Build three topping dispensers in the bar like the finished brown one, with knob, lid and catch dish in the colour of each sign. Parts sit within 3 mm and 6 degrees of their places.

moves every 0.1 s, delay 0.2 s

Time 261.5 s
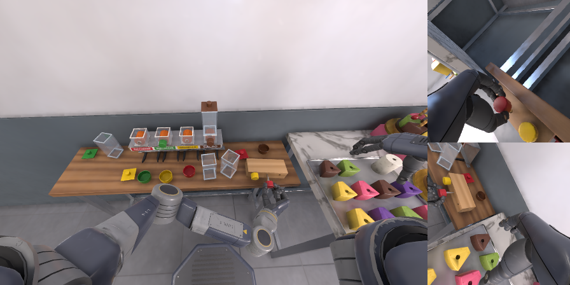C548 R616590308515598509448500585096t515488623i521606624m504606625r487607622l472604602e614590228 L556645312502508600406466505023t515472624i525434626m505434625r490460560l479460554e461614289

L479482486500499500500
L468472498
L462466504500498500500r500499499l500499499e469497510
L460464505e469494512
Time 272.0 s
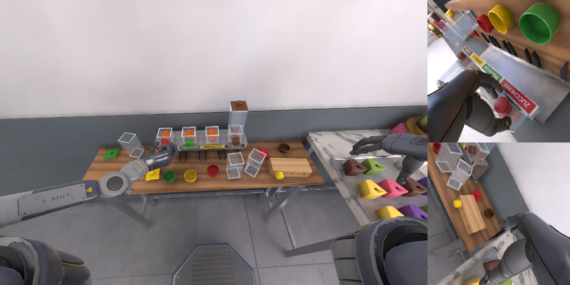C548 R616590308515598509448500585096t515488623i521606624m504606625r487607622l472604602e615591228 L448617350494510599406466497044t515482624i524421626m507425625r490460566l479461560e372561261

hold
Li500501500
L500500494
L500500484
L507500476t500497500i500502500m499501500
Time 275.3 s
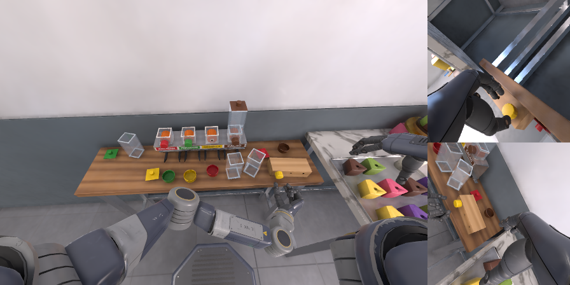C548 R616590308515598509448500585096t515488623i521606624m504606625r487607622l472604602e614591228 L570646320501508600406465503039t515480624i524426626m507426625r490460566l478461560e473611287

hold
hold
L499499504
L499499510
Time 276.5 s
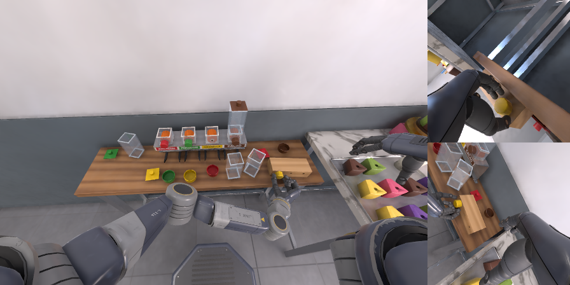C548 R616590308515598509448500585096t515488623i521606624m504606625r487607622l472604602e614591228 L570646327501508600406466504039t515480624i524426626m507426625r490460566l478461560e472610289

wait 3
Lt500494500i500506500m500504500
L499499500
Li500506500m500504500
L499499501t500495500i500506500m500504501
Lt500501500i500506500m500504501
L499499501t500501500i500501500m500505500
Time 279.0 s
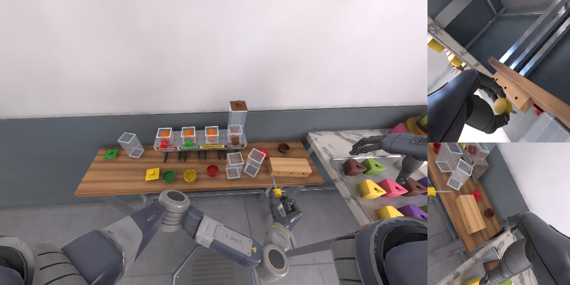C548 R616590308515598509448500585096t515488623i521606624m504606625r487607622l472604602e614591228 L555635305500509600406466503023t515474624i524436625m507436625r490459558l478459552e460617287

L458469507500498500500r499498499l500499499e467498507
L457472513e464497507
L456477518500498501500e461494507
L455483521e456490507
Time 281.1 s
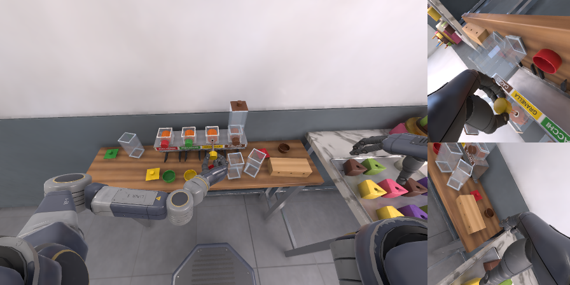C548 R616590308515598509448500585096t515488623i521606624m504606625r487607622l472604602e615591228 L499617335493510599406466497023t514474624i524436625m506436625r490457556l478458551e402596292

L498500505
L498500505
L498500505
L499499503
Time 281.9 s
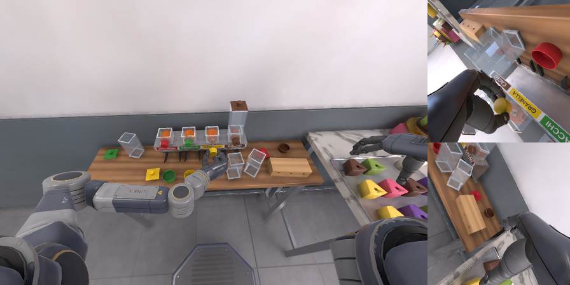C548 R616590308515598509448500585096t515488623i521606624m504606625r487607622l472604602e615591228 L498617339493510599406466497023t515474624i523436625m506436625r490457556l478458551e401595292

L498501511
L498500516
L498500518
L498500518
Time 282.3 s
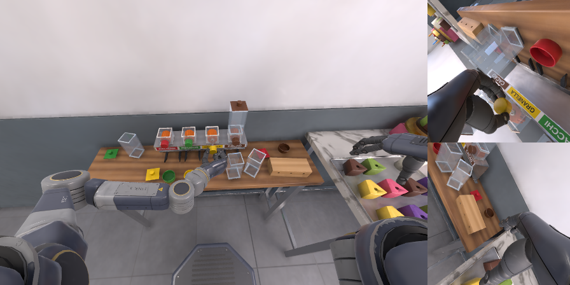C548 R616590308515598509448500585096t515488623i521606624m504606625r487607622l472604602e615591228 L498617343493510599406466497023t515474624i523436625m506436625r490457556l478458551e401593293

L498499516
L499499513t502472490
L499499509
L499499505
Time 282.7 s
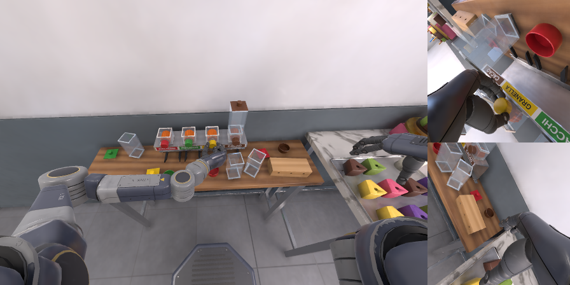C548 R616590308515598509448500585096t515488623i521606624m504606625r487607622l472604602e615591228 L498617351493510599406466497023t515474624i523436625m506436625r490457556l478458551e401591294

L499500503
hold
L498500501
hold
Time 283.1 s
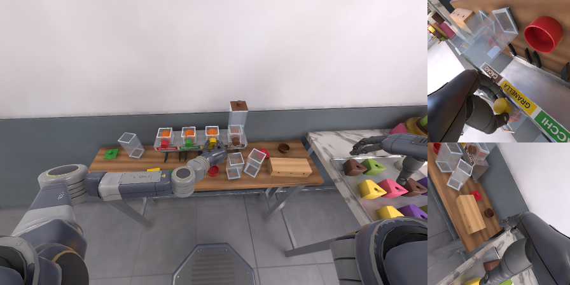C548 R616590308515598509448500585096t515488623i521606624m504606625r487607622l472604602e615591228 L498617353493510599406466497023t514474624i523436625m506436625r490457556l478458551e402591295

hold
hold
hold
hold
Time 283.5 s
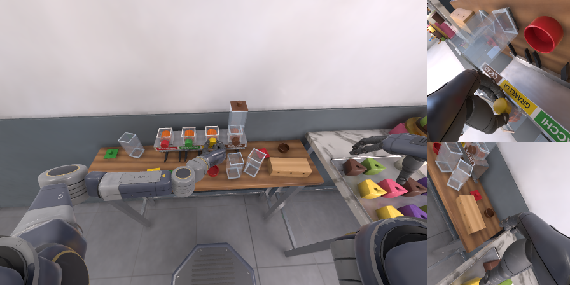C548 R616590308515598509448500585096t515488623i521606624m504606625r487607622l472604602e615591228 L498617353493510599406466497023t514474624i523436625m506436625r490457556l478458551e401591295

hold
Rr500499500
Ri501500500m501500500r500482501l500495503
Ri502500500r501452490l503467506
Ri502500500m502500500r502438461l507440489
Rr502458450l507444460
Rr501484463l502472455
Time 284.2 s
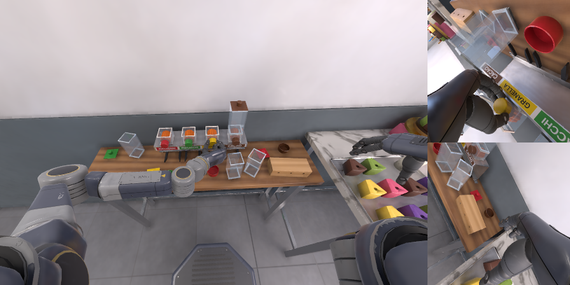C548 R616590308515598509448500585096t515488623i523605624m505606625r488569617l474581609e615591228 L498617353493510599406466497023t514474624i523436625m506436625r490457556l478458551e401591295

Rr501498481l500497472
hold
Rr500500495l501500496 L499500499
hold
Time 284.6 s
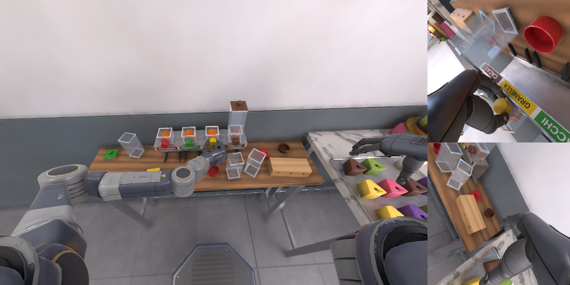C548 R616590308515598509448500585096t515488623i523606624m506606625r490540569l478540563e615591228 L498617353493510599406466497023t514474624i523436625m506436625r490457556l478458551e401591295

Rl501500499
Rl500500499 L499499500
Rt500502501i500497501m500498500 Lt502474491i498515495m500510496
R493501502500503500500t500510501i500487501m500490500 Lt501488497i499507498m500505498
R484503506500506501500t500511501i500486501m500488500 L498499500t500501500i500499500m500499500
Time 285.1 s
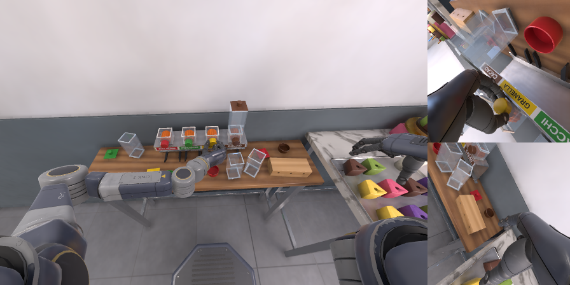C548 R616590308515598509448500585096t515488623i523605624m506606625r490540566l479539560e615591228 L498617352493510599406466497023t514474624i523436625m506436625r490457556l478458551e402591295

R473506510500510502500t500513501i501489500m500488500e495515511 Lt500502500i500498500m500498500
R465508513500515502500t500503500i501501500m500499500e493520517 Lt500502500i500497500m500497500
R460509516500518502500t500509501i500497500m500496500r500500499l501500499e495515517 Lt500503500i500497500m500497500
R458510517500519503500t500503500i500498500m500496500r500501500l501500500e498508517 L499500499t500508500i500490500m500491500r500501502l500501501
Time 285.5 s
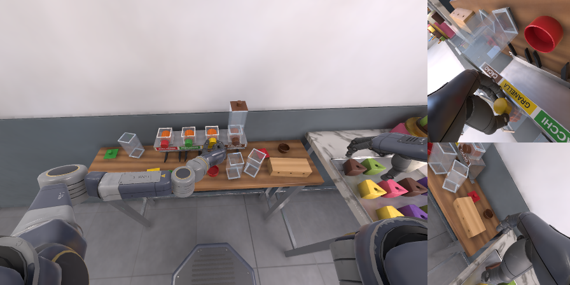C548 R608593312514599507458499591075t515501625i524590626m506593625r490540566l478539560e613596232 L498617352493510599406466497028t514476624i524434626m506434625r490457556l478458551e401591295

R458510516501518503500t500506500l500500499e500504520 Lt501506500r500502506l501502505
R458509516501518503500t500497499i500501500m500499500l500499500e502501526 L500500497i500491500r500501505l500501504
R459509517500519503500t500502500i500498500m500498500e507493530 Lt501500500i501492500m501498500r500501503l501502504
R459510517500519503500t500499500i500499500m500499500l500500501e506489537 Lr500500502l501502503
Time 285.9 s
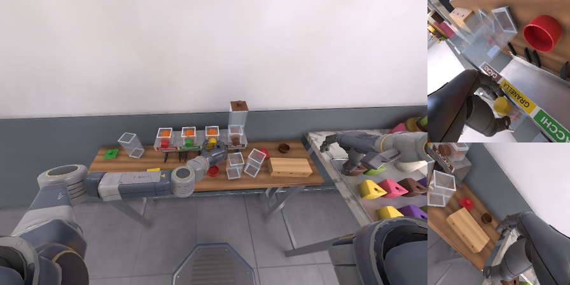C548 R590597319512599504485498599068t515507625i524589626m506590625r490541566l479539559e613598241 L498617352493510599406466497041t515483624i523428625m506425625r490459560l478460554e401591295

R459509516501518503500 Li501500500r500500502l501501503
R458509516501518503500r500499500e497489553 Li500502500r500500502
R459510516500519503500e499476555 Li500503500r500500502
R460511516500519503500e497465556 L499499499r500500502l500500502
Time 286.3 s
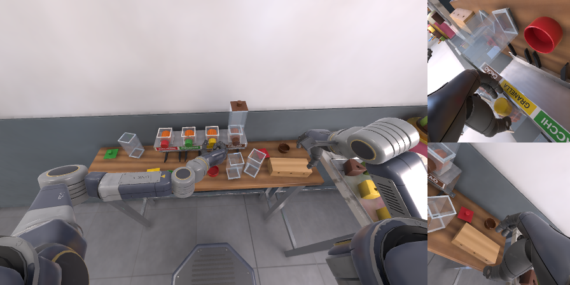C548 R572602327508600502512497599068t515506625i524588626m506589625r490541566l478539560e614594260 L498617352493510599406466497044t515482624i524422625m507424625r490459563l479461558e401591294

R460510516500519503500e490462559 Lr500500502
R459509516500519504500e481463559
R462511515501518504500e474468552 Lr500501501
R469513512501516503500e473475541
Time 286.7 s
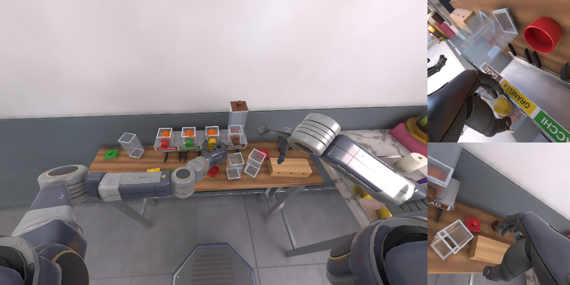C548 R555607335504600500540499592068t515505625i524588626m506589625r490540566l478539560e610578285 L498617352493510599406466497043t515482624i524424625m507424625r490459565l478461560e401591294

R480515507500512502500e481483526
R491516502500507502500e492488511
R499511499501503501500e499493502
Re500497500
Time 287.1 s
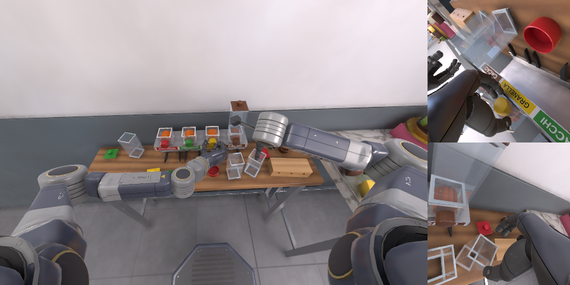C548 R544613339501600499558500581068t515505625i524588626m506589625r490540566l478539560e603569297 L498617352493510599406466497043t515482624i524424625m507424625r490460566l478461560e402591294

R500500499
hold
hold
R499504499e499496501 L500499492
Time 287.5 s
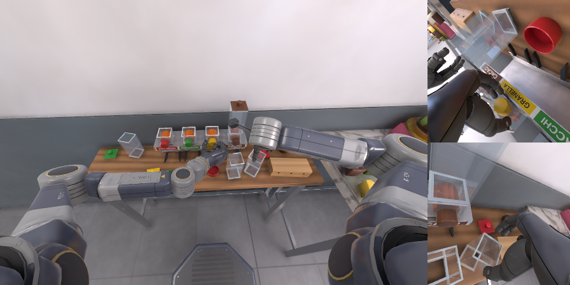C548 R544615340500600500559500581068t515505625i524588626m506589625r490540566l478539560e603568298 L498617352493510599406466497043t515482624i524424625m507424625r490460566l478461560e402591294

R499510499e499490502 L500499482
R499509499499500500500e500492502 L500500483e500517488
R499504498e500497501 L500500492e501529478
Le504534472
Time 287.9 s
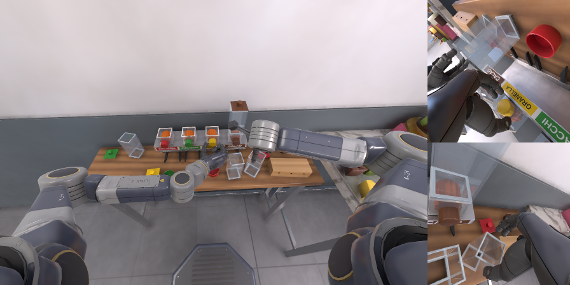C548 R543618340500600500559500581068t515505625i524588626m506589625r490540566l478539560e603566298 L498617347493510599406466497043t515482624i524424625m507424625r490460566l478461560e401594292

Le507534470
L500500499e509533470
Le512531470
Le515529470
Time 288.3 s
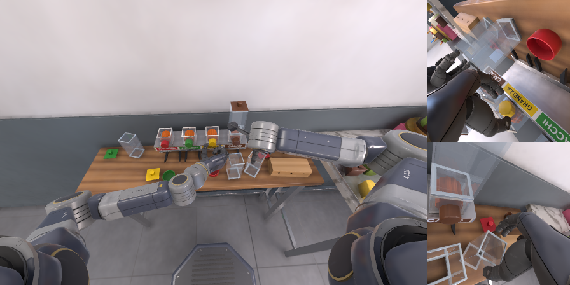C548 R543619339500600499559500581068t515505625i524588626m506589625r490540566l478539560e603566298 L498617347493510599406466497043t515482624i524424625m507424625r490460566l478461560e404609279

Le517526470
Le519524471
Le521522471
Le523519472
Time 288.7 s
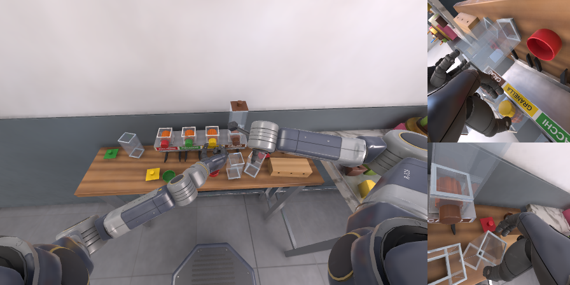C548 R543618339500600499559500581068t515505625i524588626m506589625r490540566l478539560e603566298 L498617347493510599406466497043t515482624i524424625m507424625r490460566l478461560e411621266

Le525517473
Le527515473
R500503500 L495497495498500499500t500509500i500491500m500491500e516508480
R499510500 L486494487494500498500t500513500i500487500m500487500e494499492
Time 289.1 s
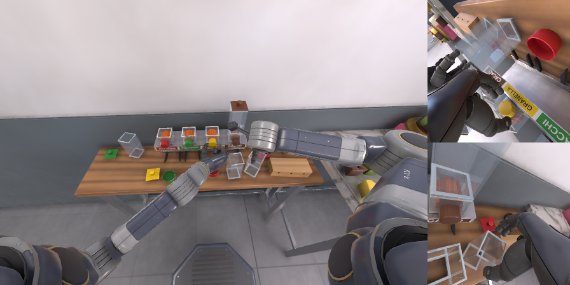C548 R543618339500600499559500581068t515505625i524588626m506589625r490540566l478539560e603566298 L498617347493510599406466497043t515482624i524424625m507424625r490460566l478461560e421629253

R499513499 L473491486490501498500e473490503
R498510499 L459488492489501498500e459482509
R499505499 L451485498488501497500e452474510
L448485501487501497500e451468509
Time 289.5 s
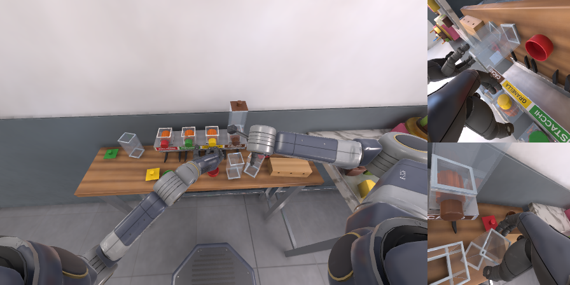C548 R543623340500600499559500581068t515505625i524588626m506589625r490540566l478539560e602568298 L487614343494522597405468502068t515495624i524412625m507412625r490460566l478461560e412625252

L448485502487501497500
L449485503486501497500
L450485504486501497500
L450485506487501497500
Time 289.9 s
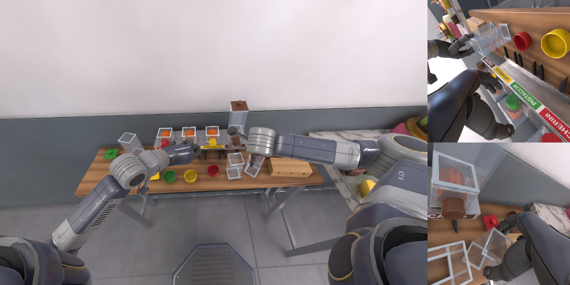C548 R543624340500600499559500581068t515505625i524588626m506589625r490540566l478539560e603568298 L465608344497542591404473509069t515495624i524411625m507411625r490460566l478461560e392610254

L450487508487500497500
L451489509487500497500
L451492511487501496500
L451495513487501496500
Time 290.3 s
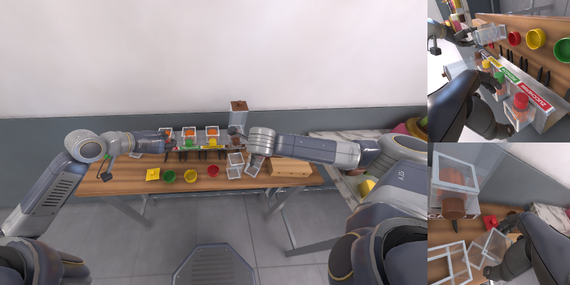C548 R543624340500600499559500581068t515505625i524588626m506589625r490540566l478539560e603568298 L443603347500559581403480515069t515495624i524411625m507411625r490460566l478461560e381597253

L452499516486501497500
L453505519486501497500
L454509522487501497500e497479526
L455510524487501498500e500476531
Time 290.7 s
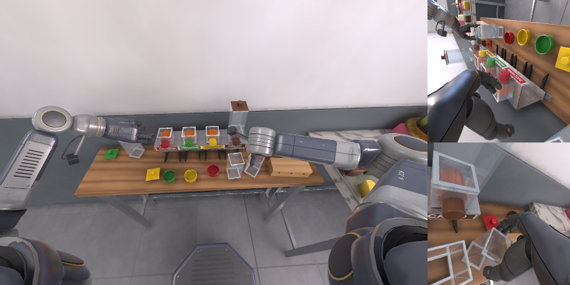C548 R543624340500600499559500581068t515505625i524588626m506589625r490540566l478539560e603568298 L422604354506574567403489520069t515495624i524411625m507411625r490460566l478461560e379589260

L458512523487500498500e504477535
L463515521487500498500e509480537
L473516515490500498500e510485531
L487517507494500499500e508494518
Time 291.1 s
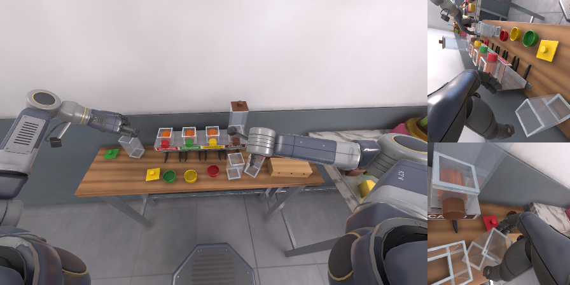C548 R543624339500600499559500581068t515505625i524588626m506589625r490540566l478539560e603568298 L404610364510585551403497524069t515495624i524411625m507411625r490460566l478461560e381580274

L496514501497499500500
hold
hold
hold
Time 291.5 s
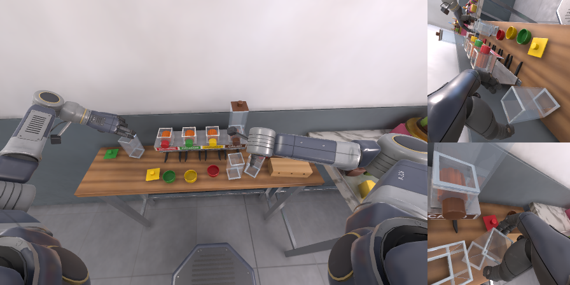C548 R543624339500600499559500581068t515505625i524588626m506589625r490540566l478539560e603568298 L400615366511588546403500524069t515495624i524411625m507411625r490460566l478461560e383579279

hold
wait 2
R502500499 L502499499
hold
hold
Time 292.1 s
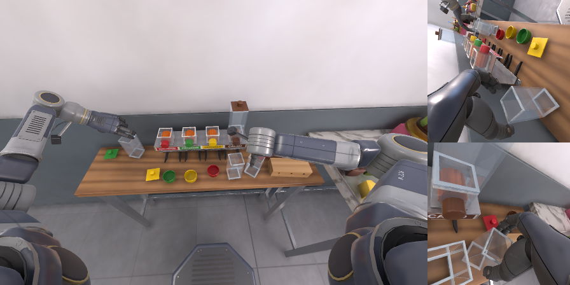C548 R543624339500600499559500581068t515505625i524588626m506589625r490540566l478539560e603568298 L400615366511588546403500523069t515495624i524411625m507411625r490460566l478461560e383579278

hold
Rt500504500i500496500m500495500 L501507499
R500501500501501501500 L501514499
Ri500496500m500495500 L501516499
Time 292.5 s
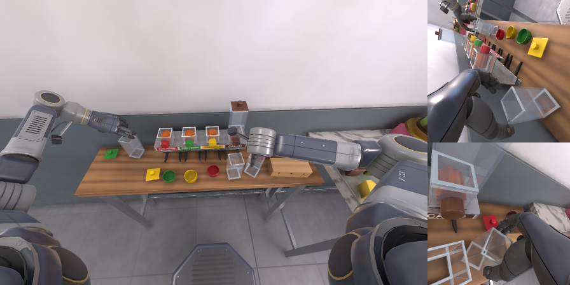C548 R544624339500600499559500581068t515506625i524588626m506588625r490540566l478539560e603568297 L400616366511588546403500523069t515495624i524411625m507411625r490460566l478461560e383579278

R501501499500500500500t500503500i500496500m500495500 L501515499
R501501499t500503500i500496500m500495500 L501512499
R501501499t500504500i500495500m500495500 L501507499
R500501499i500495500m500498500
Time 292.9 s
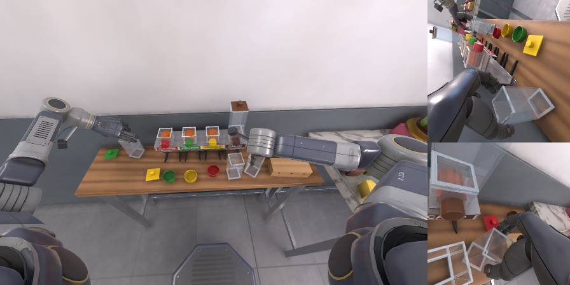C548 R544624340500600500560500580057t515510625i524583626m506582625r490540566l478539560e603569297 L401623366511588546403500523069t515495624i524411625m507411625r490460566l478461560e384583278

R500501498t500499500i500495500m501500500 L500500498
Rt500504499i500498499m500497499l501500499
R501498499t500512499i499495499m500494499r500501498l501500498
R501488499500499500500t501521497i499492499m500491498r500500497l501500497
